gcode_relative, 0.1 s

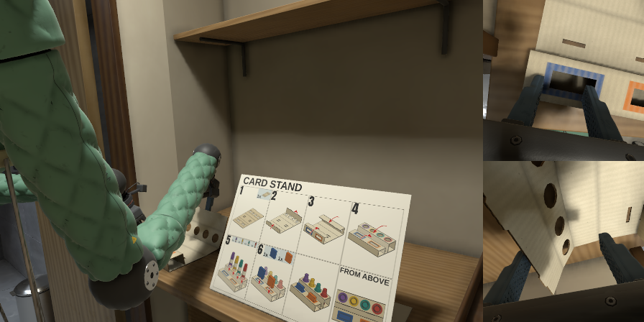R 702 112 99, 5 36 -93, -99 12 -1, 79. L 535 188 53, 38 -5 -93, -12 -99 0, 45. Base. Camera -34 -711 464, 75 63 -18, 63 -77 -6

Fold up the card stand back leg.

T1 G91 G1 X-0.6 Y-0.2 Z0.2 A0.0 B0.0 C0.0 S43.1
